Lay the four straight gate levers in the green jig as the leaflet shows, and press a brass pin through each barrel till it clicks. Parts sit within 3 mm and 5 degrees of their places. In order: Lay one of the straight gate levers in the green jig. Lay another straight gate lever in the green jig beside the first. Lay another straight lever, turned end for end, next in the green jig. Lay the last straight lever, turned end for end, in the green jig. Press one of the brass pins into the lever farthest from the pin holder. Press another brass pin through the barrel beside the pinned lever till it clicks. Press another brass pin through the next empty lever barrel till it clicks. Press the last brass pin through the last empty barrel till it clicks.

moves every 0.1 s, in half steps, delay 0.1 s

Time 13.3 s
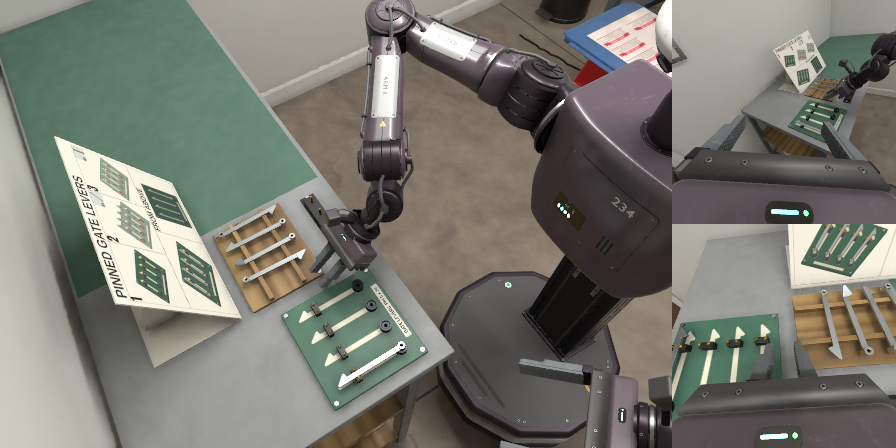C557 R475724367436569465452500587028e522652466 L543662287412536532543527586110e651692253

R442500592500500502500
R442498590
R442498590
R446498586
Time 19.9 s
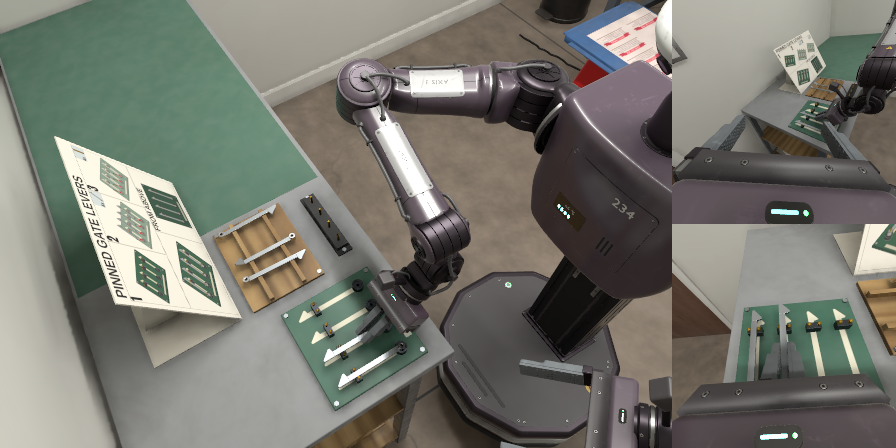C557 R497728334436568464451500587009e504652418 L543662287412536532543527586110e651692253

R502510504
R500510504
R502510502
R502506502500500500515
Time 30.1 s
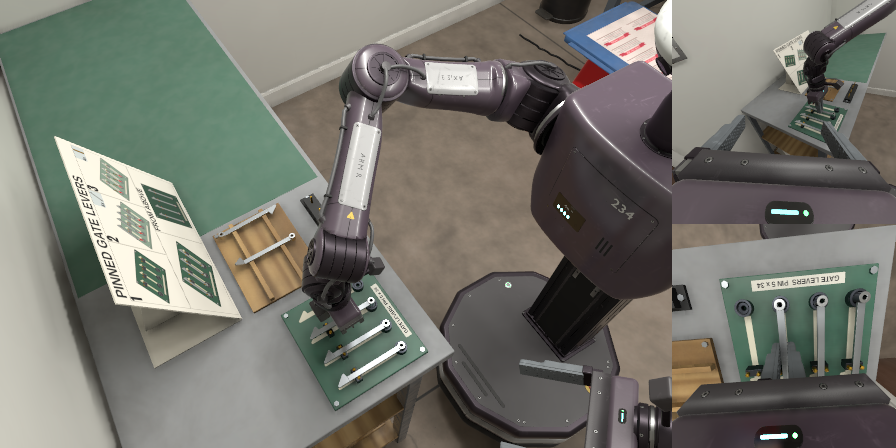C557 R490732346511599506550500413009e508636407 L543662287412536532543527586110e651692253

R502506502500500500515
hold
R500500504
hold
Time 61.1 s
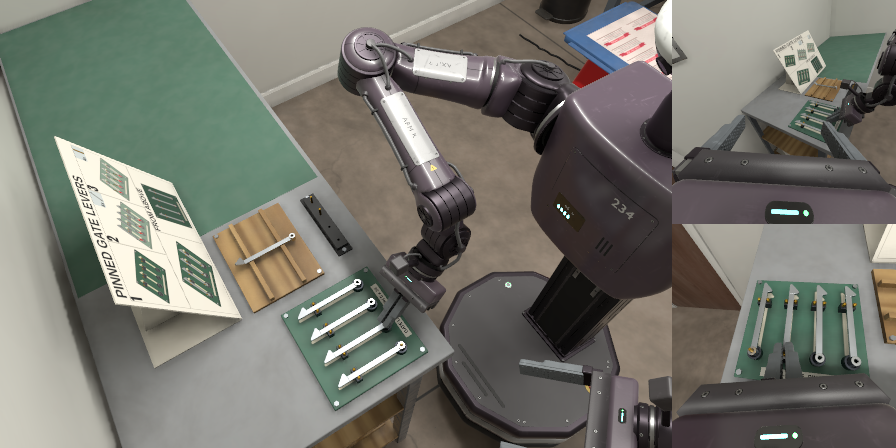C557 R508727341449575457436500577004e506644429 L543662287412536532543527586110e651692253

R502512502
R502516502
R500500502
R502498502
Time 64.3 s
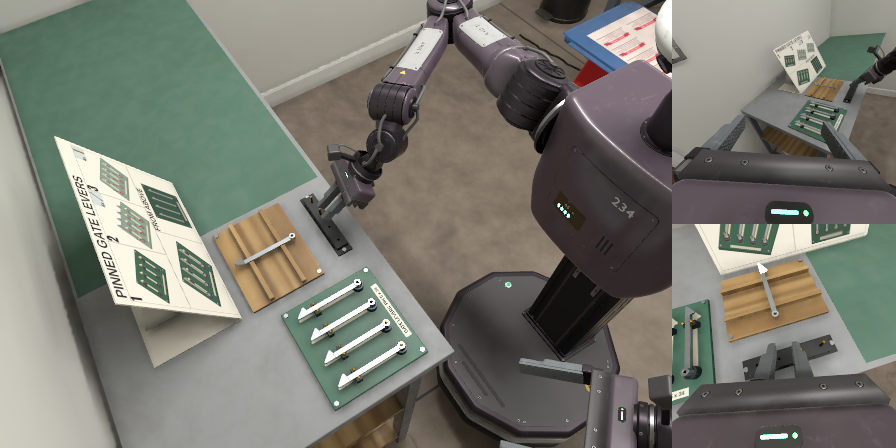C557 R478723406436574481473501596022e553666487 L543662287412536532543527586110e651692253

R492500524
hold
hold
R502498500
hold
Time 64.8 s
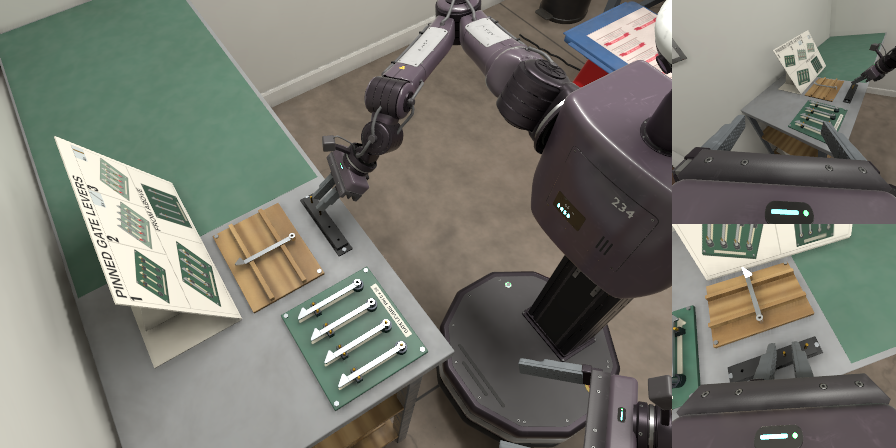C557 R476723410435574483476500597022e558668489 L543662287412536532543527586110e651692253

hold
hold
R502498498
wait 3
R498510498
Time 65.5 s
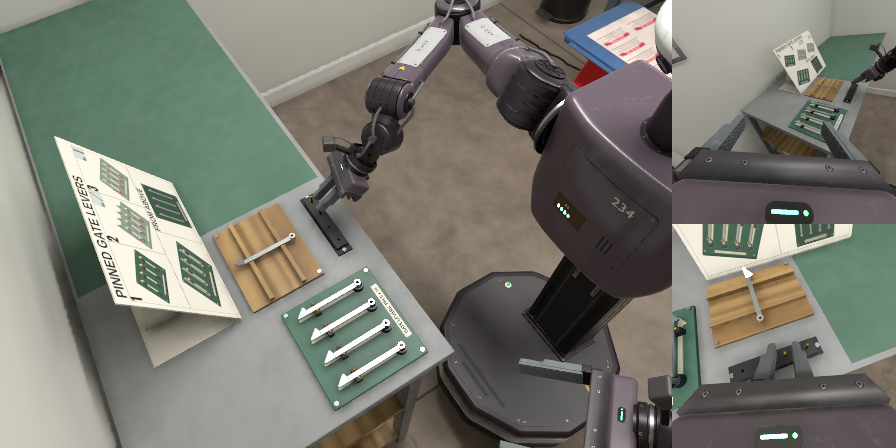C557 R476723410435574483476500597022e558668489 L543662287412536532543527586110e651692253

R494520498
R496524498
R500520500
R502510502
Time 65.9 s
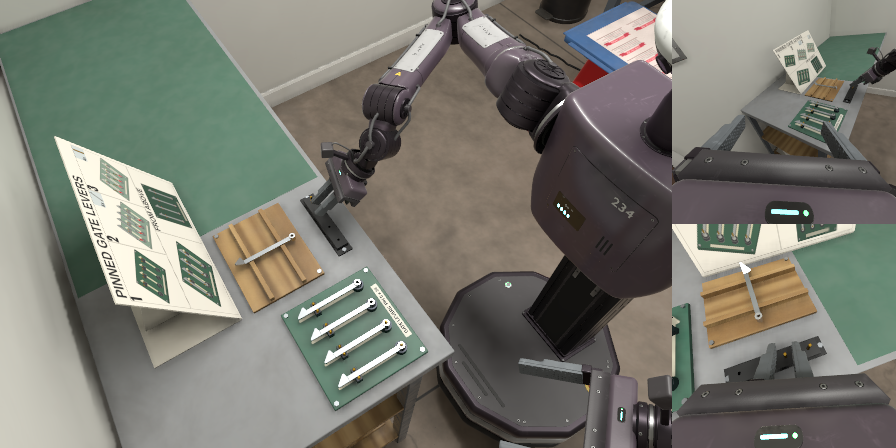C557 R475728410435574483475500597022e556667488 L543662287412536532543527586110e651692253

R502502502
hold
R502498500500500500478
hold
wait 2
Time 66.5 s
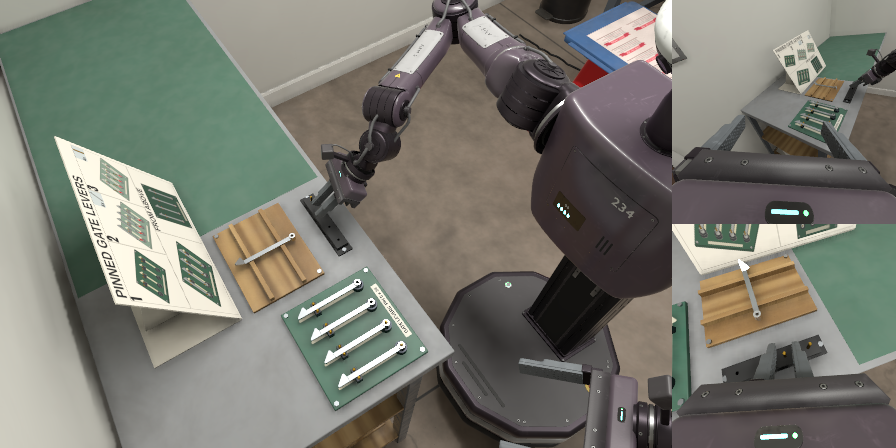C557 R475728410435574483476500597022e557667488 L543662287412536532543527586110e651692253

hold
hold
hold
hold
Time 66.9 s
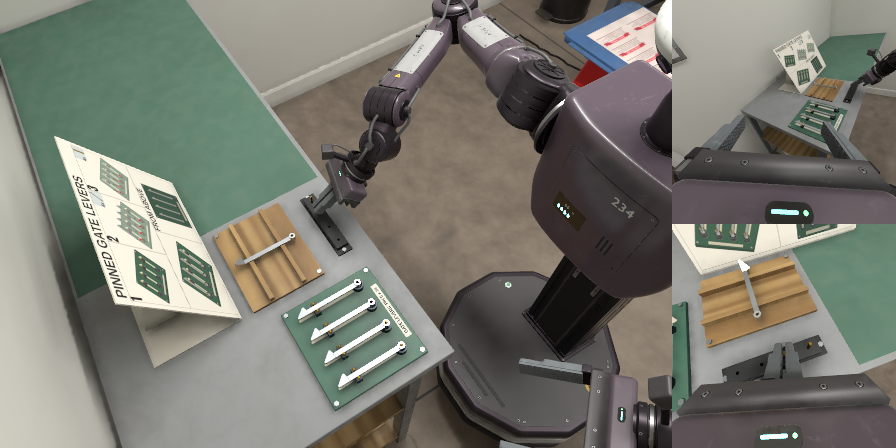C557 R475728410435574483476500597004e557667488 L543662287412536532543527586110e651692253

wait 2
R502494500
R502488500
R502472500
R504460494
R512458476500496498500
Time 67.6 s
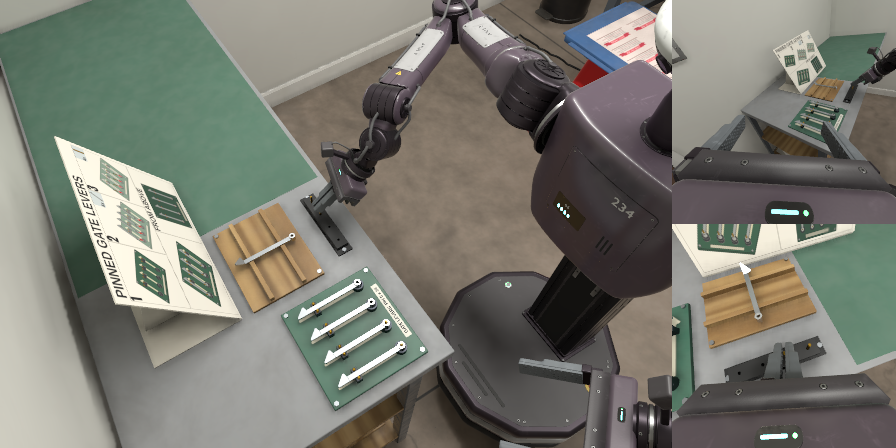C557 R475725410435574483476500597004e556667488 L543662287412536532543527586110e651692253

R522466452500490500500
R534480428502486500500
R542492412502484500500
R546498406500482500500
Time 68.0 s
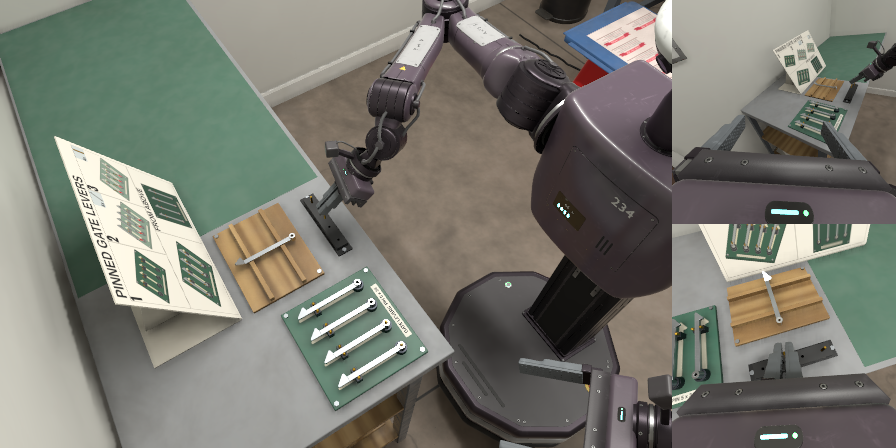C557 R480719400436574479469500595004e548663485 L543662287412536532543527586110e651692253

R546500404498480500500
R546500404498480500500e412448430
R546498406500482500500e414442414
R544496406500482500500e420448402
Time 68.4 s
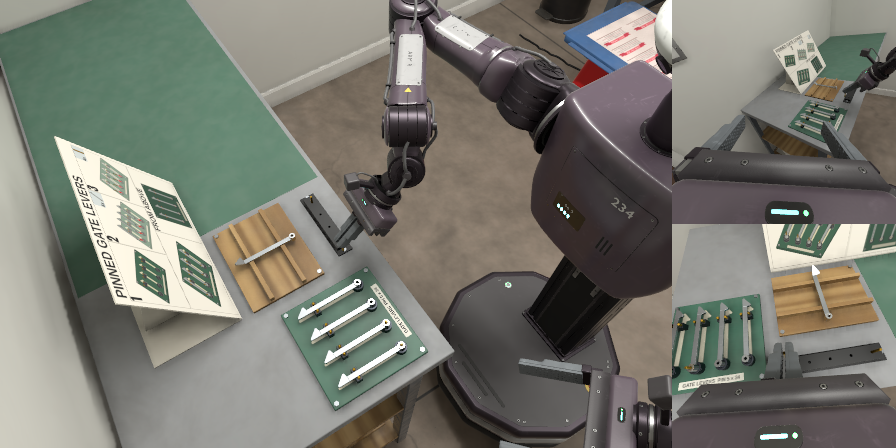C557 R489719379440574470456500590004e529654473 L543662287412536532543527586110e651692253

R546500406500482500500e430458396
R542502416500484500500e446468402
R538504428500486500500e460480416
R524506456500490500500e478492448
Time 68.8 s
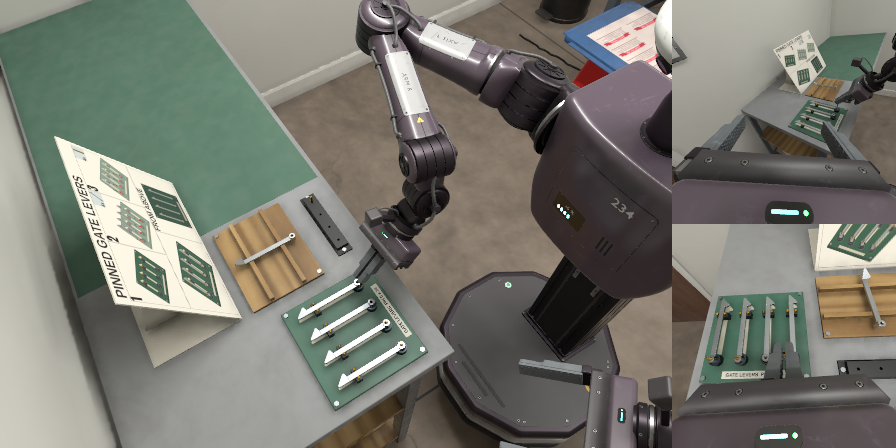C557 R498719358444574463445500584004e514644451 L543662287412536532543527586110e651692253

R512506480e490500478
R504504496498498500500e498502496
Re500504502
hold
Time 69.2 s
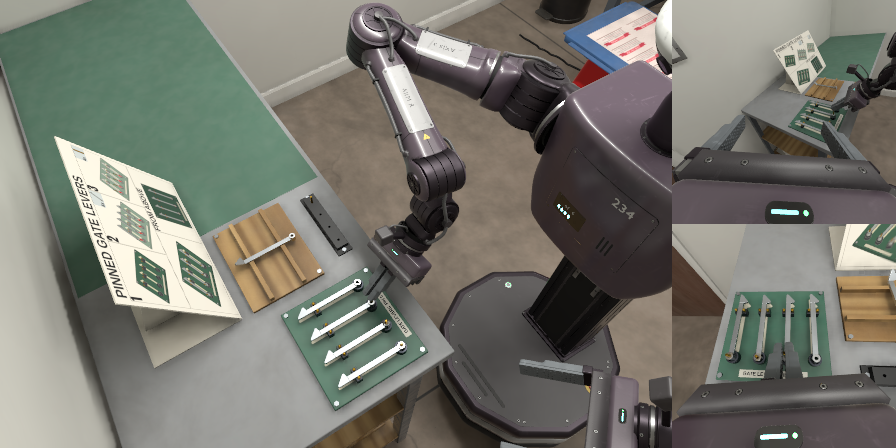C557 R502720352446574461441500581004e511643443 L543662287412536532543527586110e651692253

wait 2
R502498502
hold
R502498504
hold
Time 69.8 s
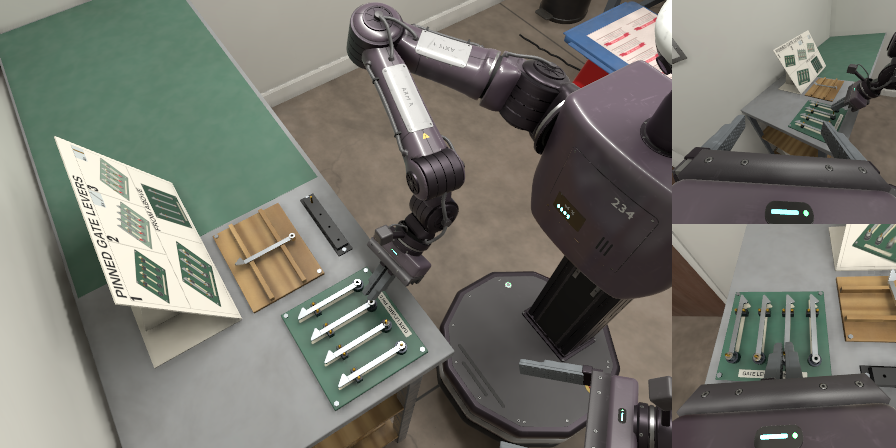C557 R502720352446574460441500581004e511643444 L543662287412536532543527586110e651692253

hold
hold
R502502500
R500506500
R500508502
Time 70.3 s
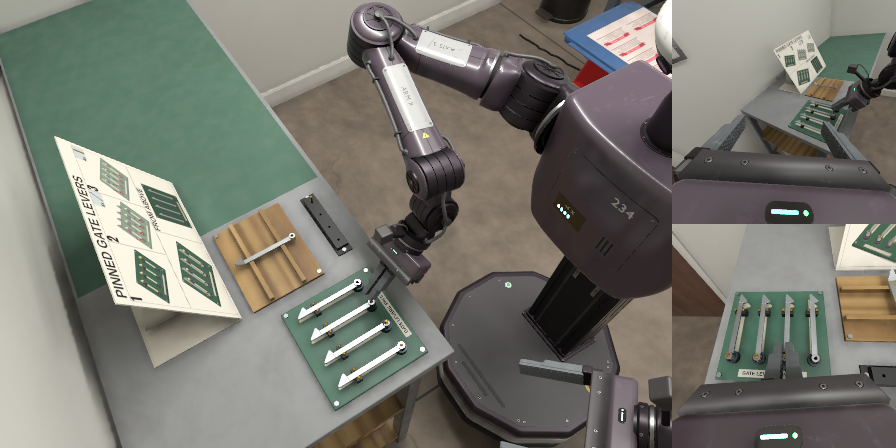C557 R502721352446574460441500581004e511643444 L543662287412536532543527586110e651692253

R500508502
R502510502
R502510502
R502516502
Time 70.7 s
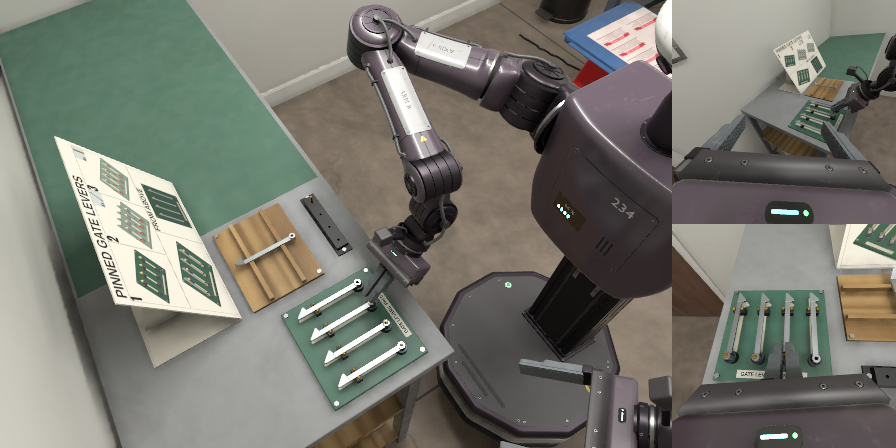C557 R501722352445574460441500581004e510644444 L543662287412536532543527586110e651692253

R500512500
R502508502
R504508502
R502510502
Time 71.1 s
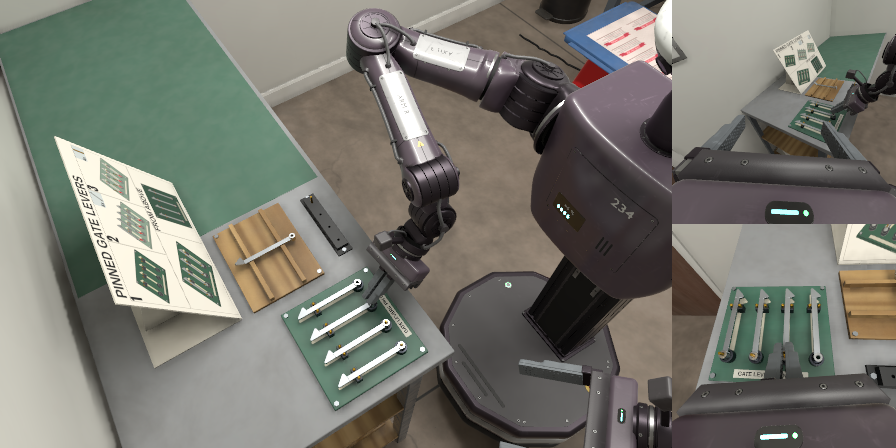C557 R501725352446574461441500581004e510646444 L543662287412536532543527586110e651692253

R502510502
R500508502
R502508502
R502510502
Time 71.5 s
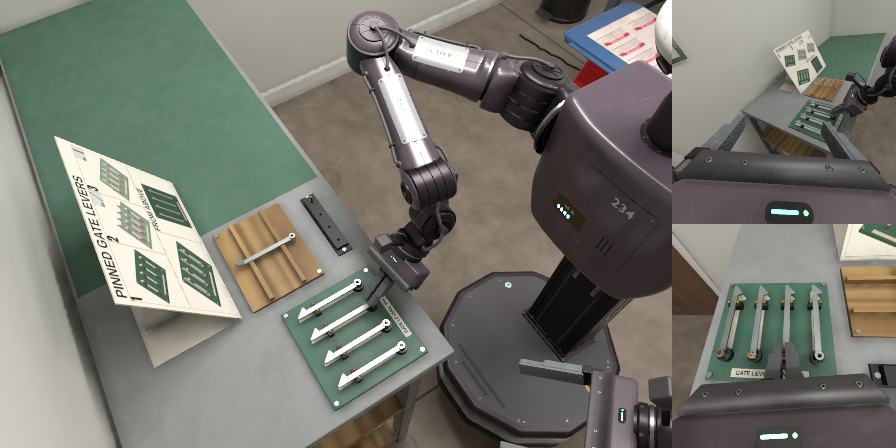C557 R501727352446574460441500581004e510647444 L543662287412536532543527586110e651692253

R502514502
R500500502
R502498502
R500498500
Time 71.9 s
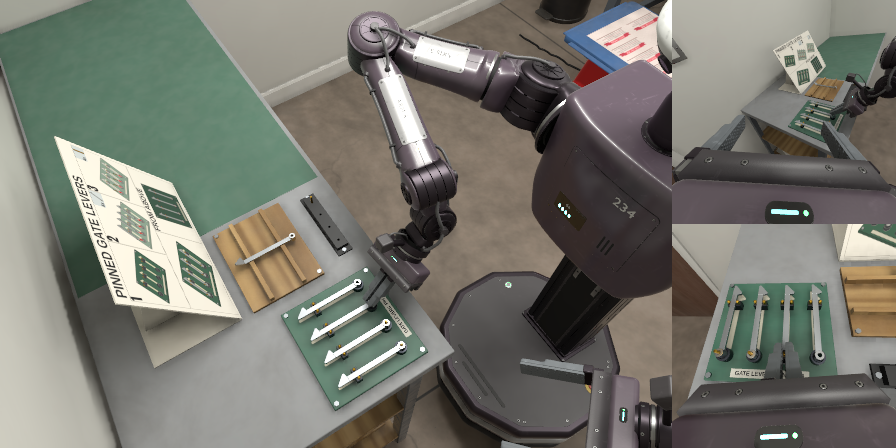C557 R502728352445574460441500581004e510648444 L543662287412536532543527586110e651692253

hold
hold
hold
R502498502500500500518
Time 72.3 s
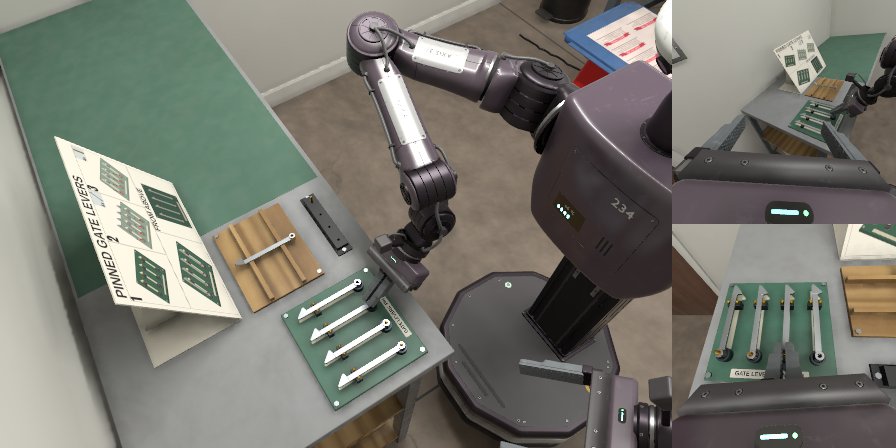C557 R501728352445574460441500581004e510648444 L543662287412536532543527586110e651692253

hold
hold
hold
hold
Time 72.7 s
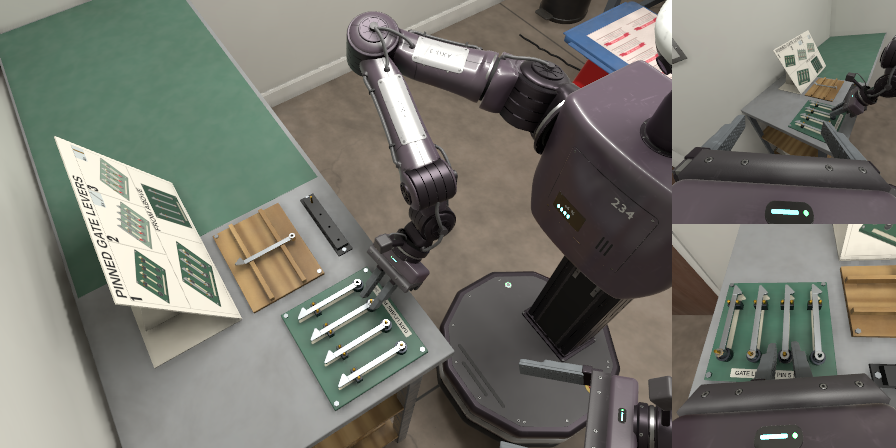C557 R502727352446574460441500581022e510647444 L543662287412536532543527586110e651692253

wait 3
R500490506
R496482516500502500500
R484480542500508500500
R470484566500514500500
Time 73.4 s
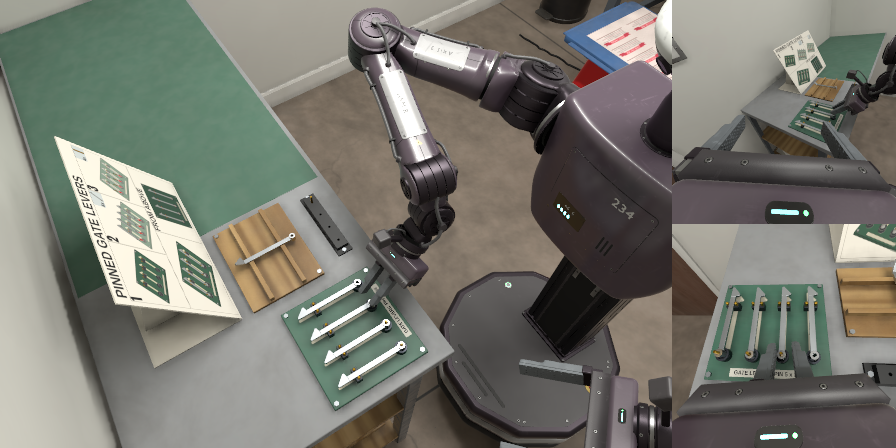C557 R501725355445574461442500582022e511647446 L543662287412536532543527586110e651692253

R462490586500516500500
R460496596500516500500
R458498598500518502500
R458498598500518502500
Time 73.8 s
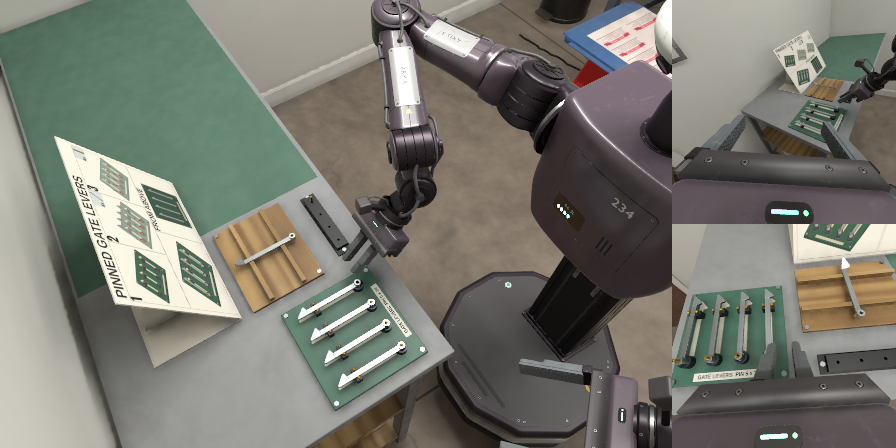C557 R492723373441574468453500588022e522652466 L543662287412536532543527586110e651692253

R458498596500518500500
R458500598500518500500
R458500598500518502500
R456498598500520502500e580540534
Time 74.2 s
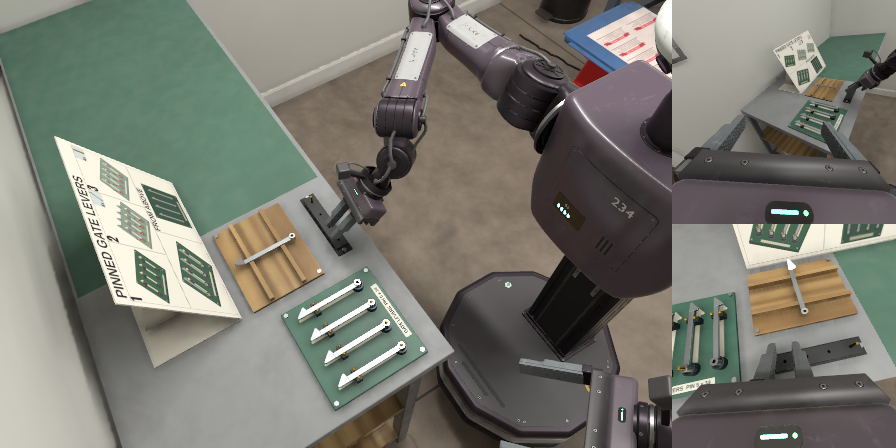C557 R483724395437574477465500594022e543661483 L543662287412536532543527586110e651692253

R458498596500518500500e570536524
R462498588498516500500e560526516
R472498568500514500500e536514512
R482496544500510502500
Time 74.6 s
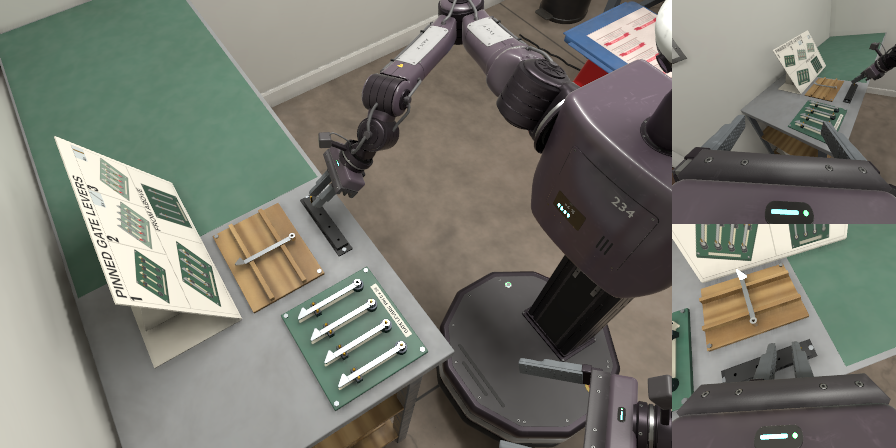C557 R474723415434574484477501597022e560669489 L543662287412536532543527586110e651692253

R492498522
hold
hold
hold
hold
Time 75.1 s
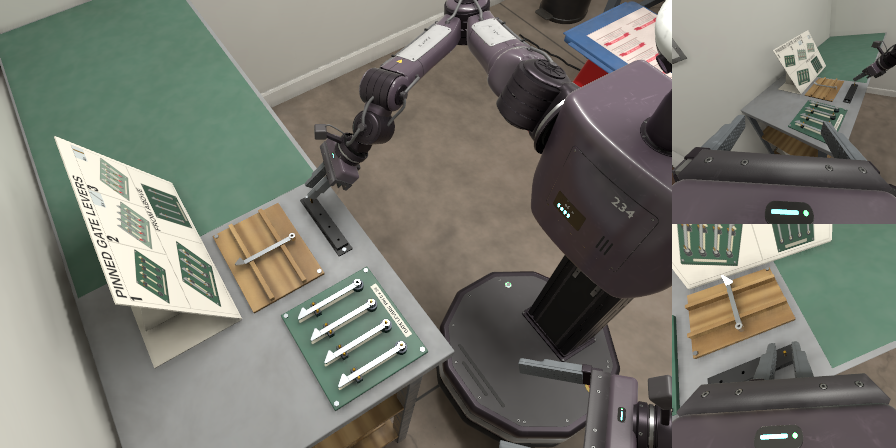C557 R472723419433573486480500598022e563670490 L543662287412536532543527586110e651692253

hold
R502498498
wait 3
R496510500
R492520500
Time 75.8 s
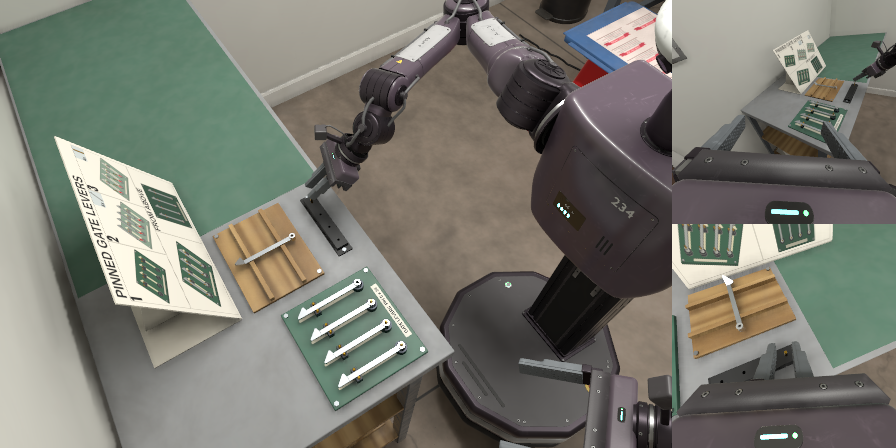C557 R472723419433573486480500598022e562670490 L543662287412536532543527586110e651692253

R494524500
R498520500
R500510500
hold
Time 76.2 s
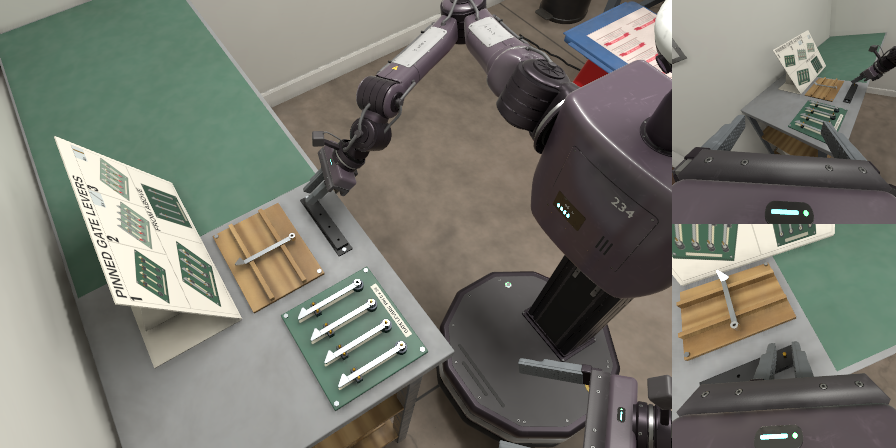C557 R470728419433573487480500598022e561669490 L543662287412536532543527586110e651692253

hold
R502498500500500500478
hold
R502498500
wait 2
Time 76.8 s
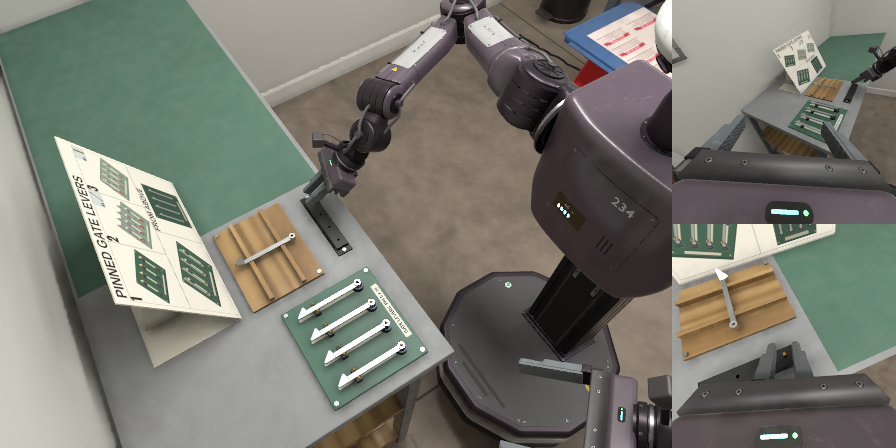C557 R470729418433573487480500598018e561668490 L543662287412536532543527586110e651692253

hold
hold
hold
R502492500
R502484500
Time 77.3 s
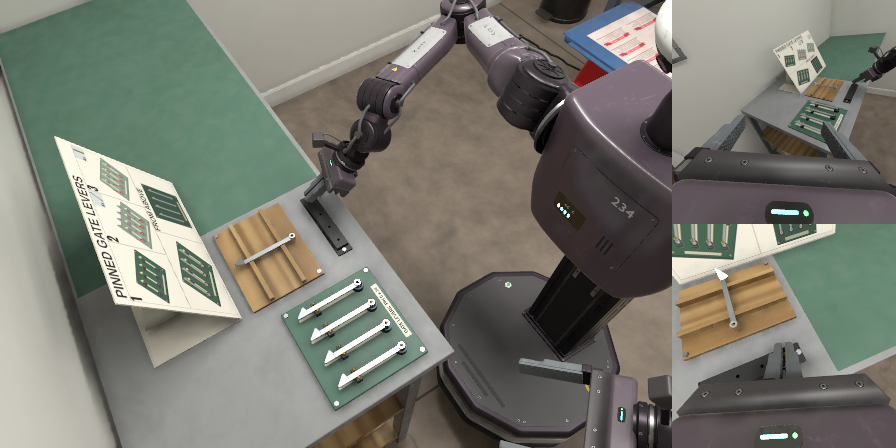C557 R470729418433573487480500598004e561668490 L543662287412536532543527586110e651692253

R502468498
R506456490500498500500
R518458466500494500500e474498490
R530470438500490500500e456488486
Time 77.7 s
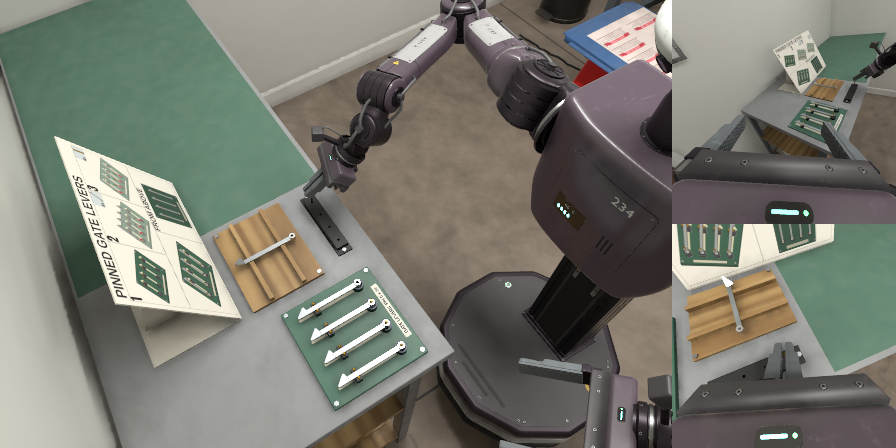C557 R471722417433573486480500598004e560668489 L543662287412536532543527586110e651692253

R538484416500484500500e442476480
R544496402502482500500
R548500396500480500500
R550500396500480500500
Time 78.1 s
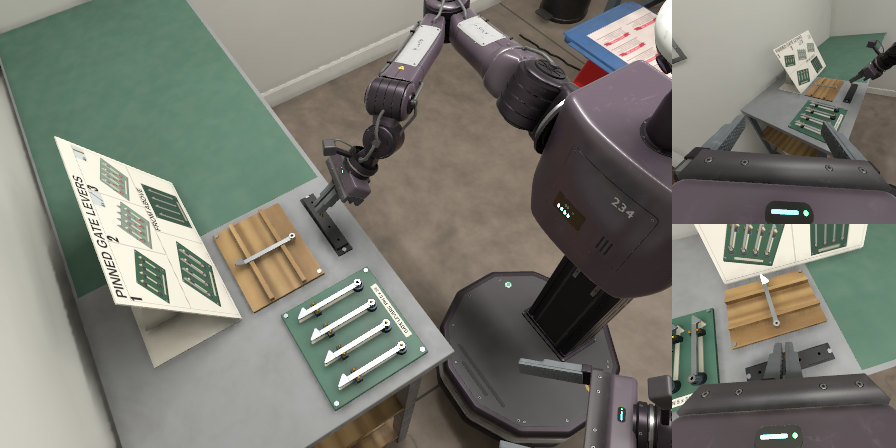C557 R478719400435573480470500595004e548664486 L543662287412536532543527586110e651692253

R550498398500480500500
R548498398500480500500e406446422
R546500402498482500500
R542502412498484500500
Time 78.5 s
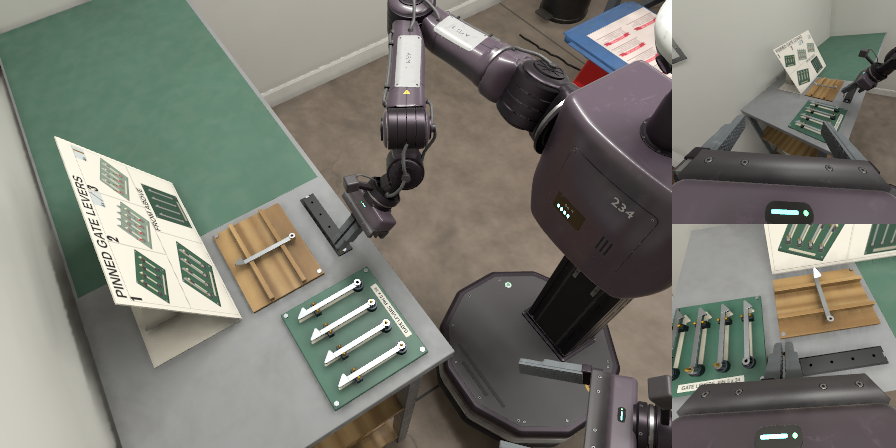C557 R488719377439573470456500590004e528653472 L543662287412536532543527586110e651692253

R532508440500488498500
R516508468500494500500
R508504490
hold
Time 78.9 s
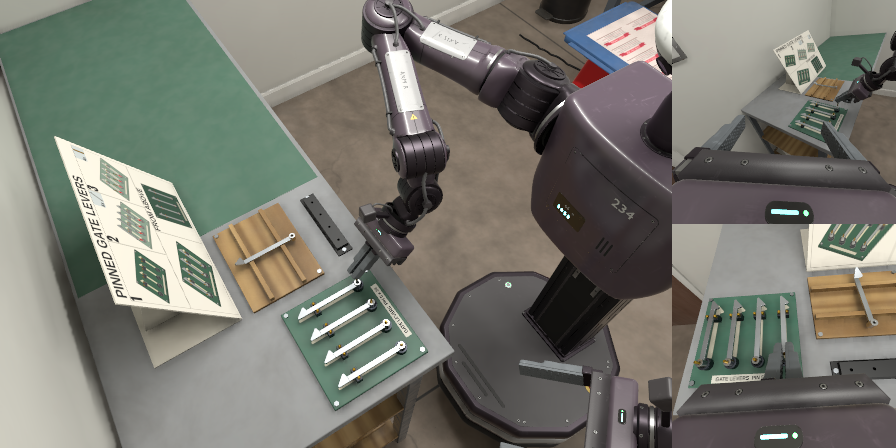C557 R495720363442573465448500585004e517648458 L543662287412536532543527586110e651692253

hold
hold
hold
hold
R500500502
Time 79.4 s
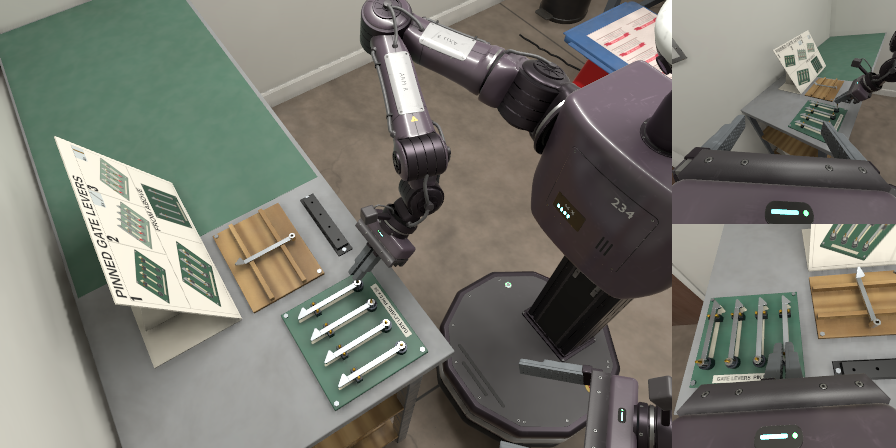C557 R495720363442573465448500585004e517648458 L543662287412536532543527586110e651692253

R498500504
hold
R502498502
hold
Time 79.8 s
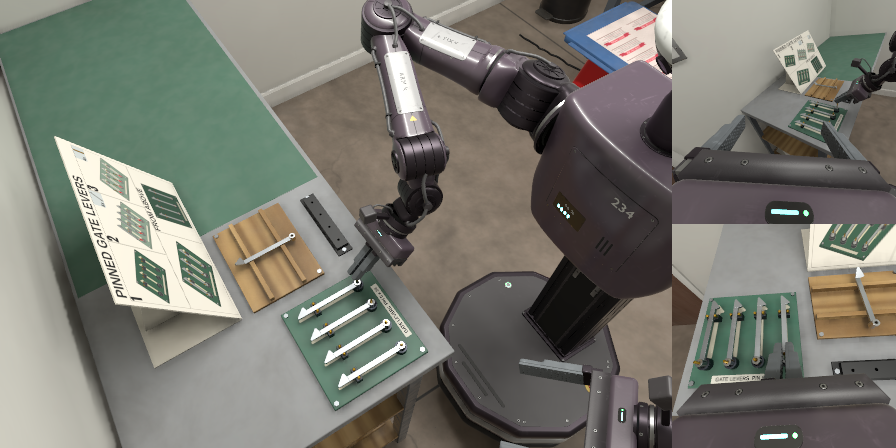C557 R495721363442573465448500585004e517648458 L543662287412536532543527586110e651692253

R502498500
R502502500
R502506502
R502508502
R502508502
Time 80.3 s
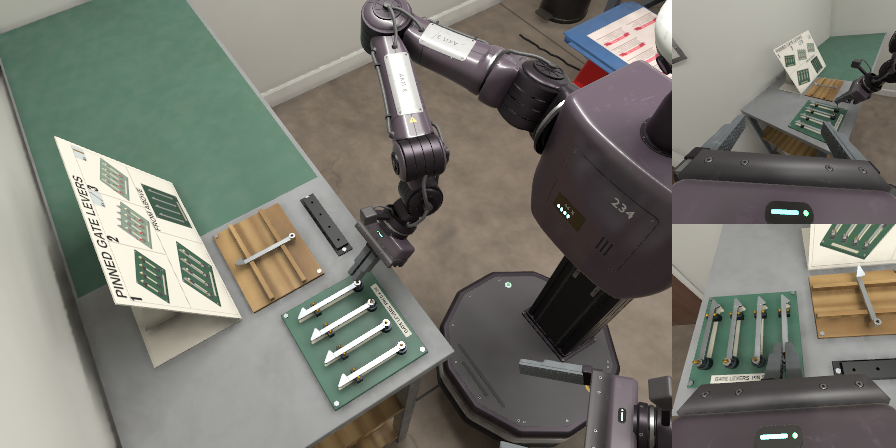C557 R495722363442573465448500585004e517648458 L543662287412536532543527586110e651692253

R502510500
R500510500
R500508500
R502508502
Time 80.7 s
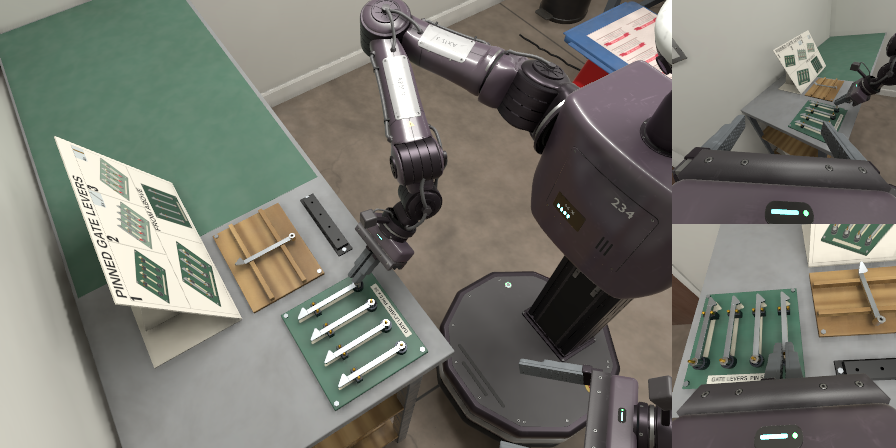C557 R495724363442573465448500585004e517649458 L543662287412536532543527586110e651692253

R502510502
R502510502
R502508502
R502508502
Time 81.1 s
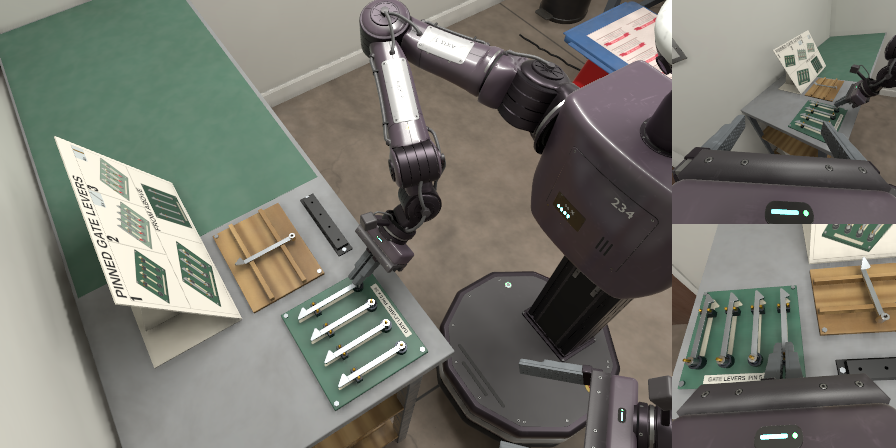C557 R495726363442573465448500585004e517651458 L543662287412536532543527586110e651692253

R502510500
R500510500
R500510502
R502514502
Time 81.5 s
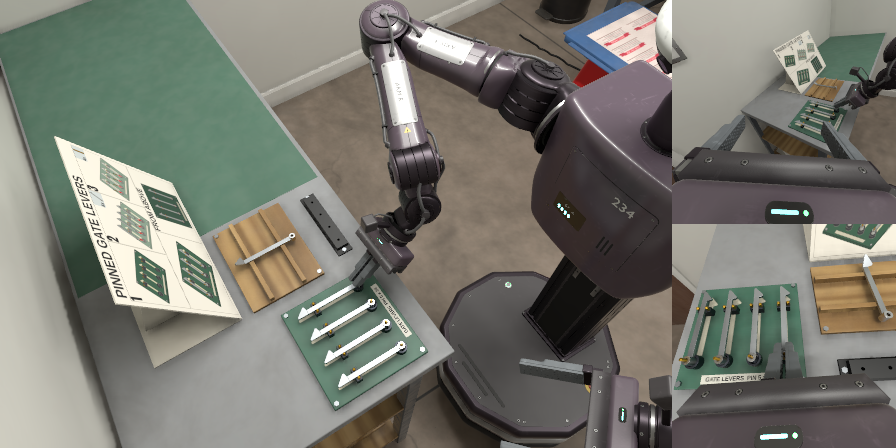C557 R495728363441573464448500585004e516651458 L543662287412536532543528586110e651692253

R500500502
hold
R500498500
hold
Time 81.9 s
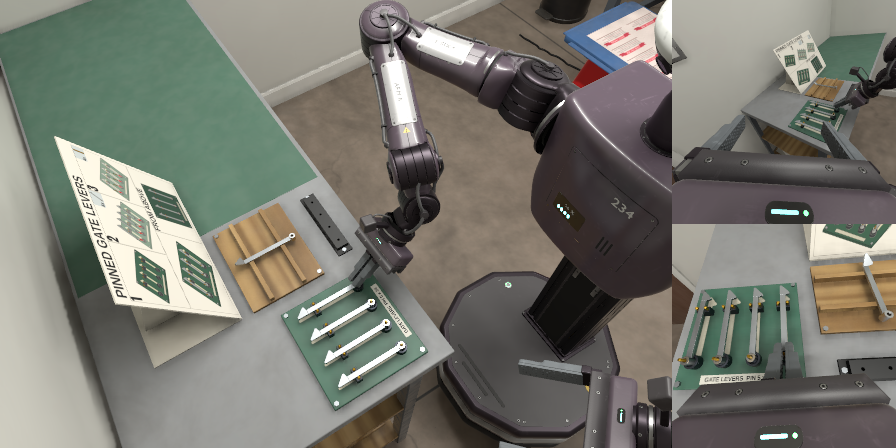C557 R495728363442573465448500585004e517652458 L543662287412536532543527586110e651692253

hold
hold
R502498500500500500518
hold
hold
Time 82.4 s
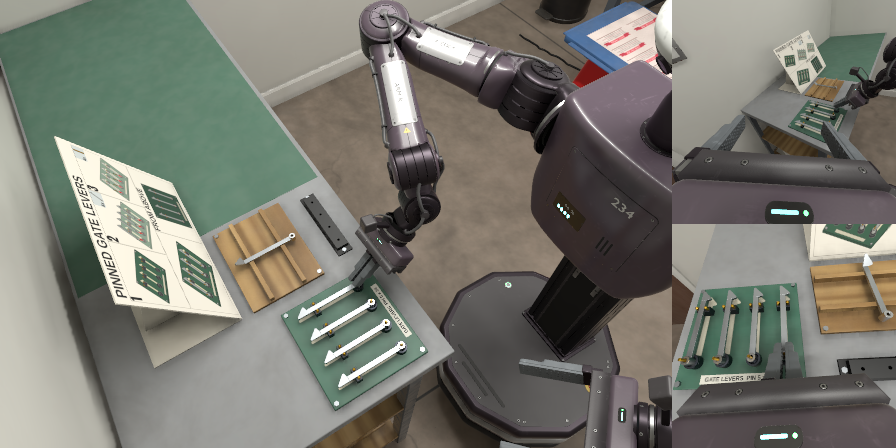C557 R495728363442573465448500585004e516652458 L543662287412536532543527586110e651692253

hold
hold
hold
hold
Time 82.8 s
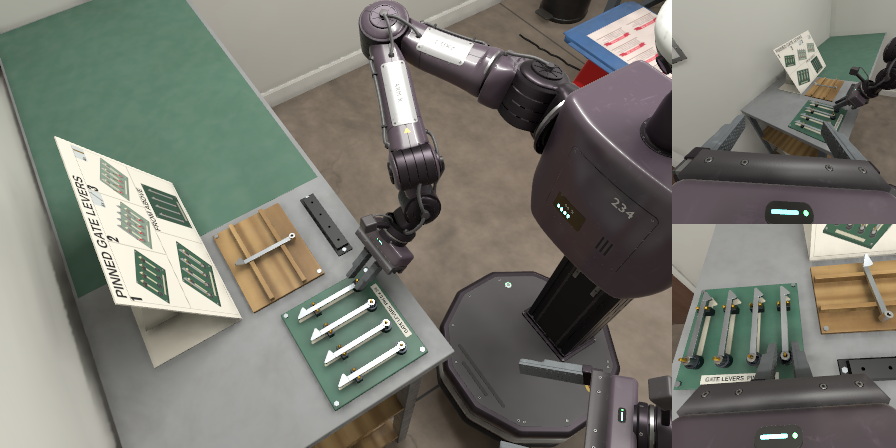C557 R495728363442573465448500585022e516651458 L543662287412536532543527586110e651692253

hold
R502488502
R502474502500500500540
R502450502500500500540
R502430502500500500540
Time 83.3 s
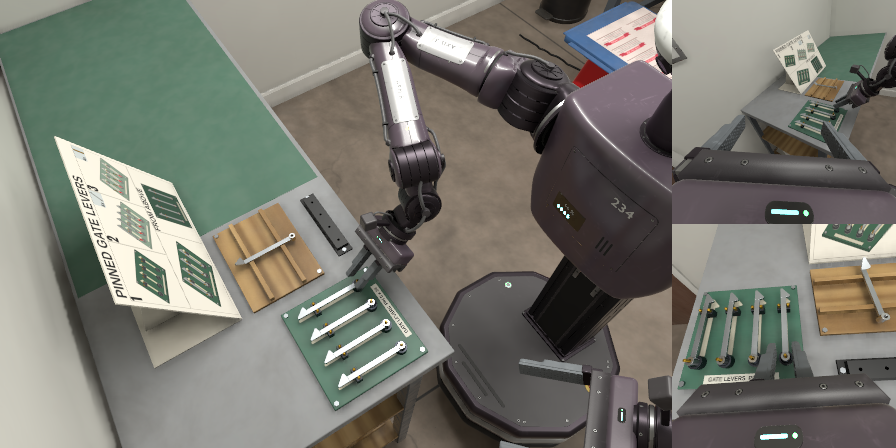C557 R495725363442573465448500585022e517651458 L543662287412536532543527586110e651692253

R502418502500500500540
R502420502500500500530
R502438502e508468500
R502460500
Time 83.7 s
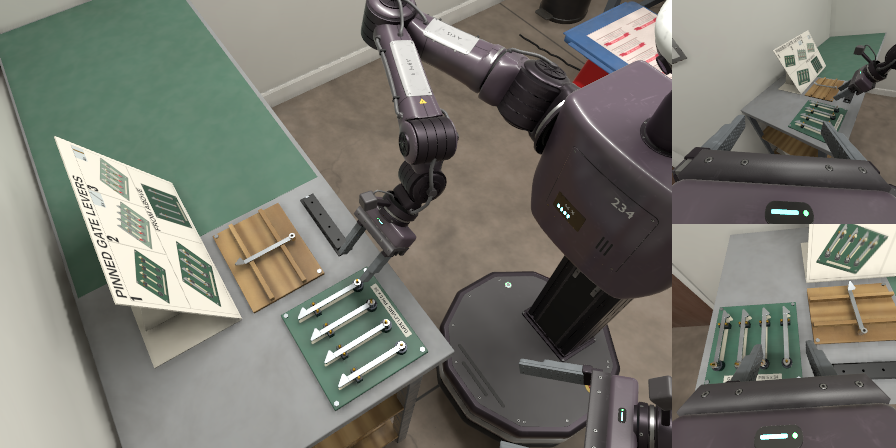C557 R495709363442573464448500585068e518645459 L543662287412536532543527586110e651692253

R502480500
hold
hold
hold
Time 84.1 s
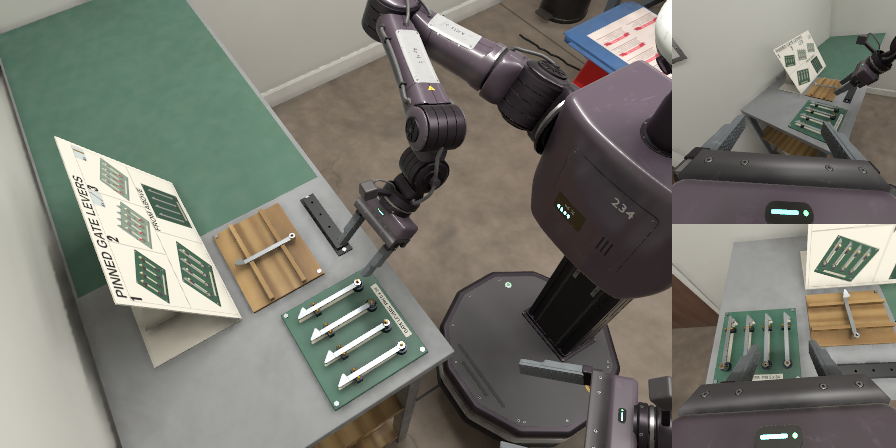C557 R495703363442573464448500585070e519641459 L543662287412536532543527586110e651692253

hold
hold
hold
hold
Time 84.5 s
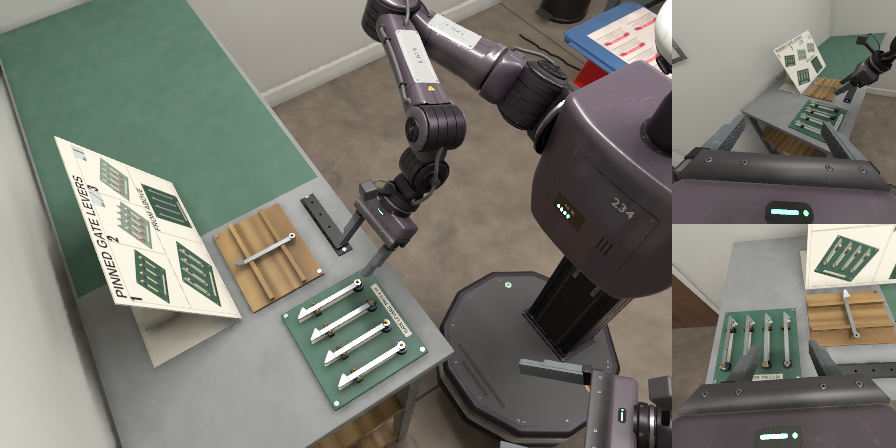C557 R495703363442573464448500585070e519641459 L543662287412536532543527586110e651692253

hold
hold
hold
hold
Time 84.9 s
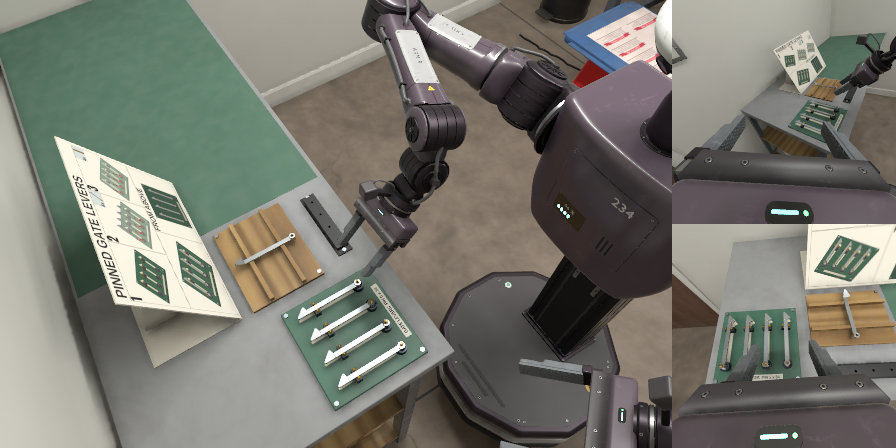C557 R495703363442573464448500585070e519641459 L543662287412536532543527586110e651692253

done
